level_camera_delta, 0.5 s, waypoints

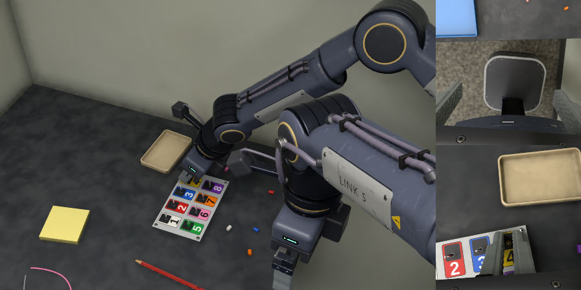R -72 903 805, -40 89 22, 47 0 88, 10. L 101 642 428, 0 100 0, 47 0 88, 110. Camera 928, -1 71 70, 100 1 0

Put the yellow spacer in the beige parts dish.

R499500500500500500493 L500500500
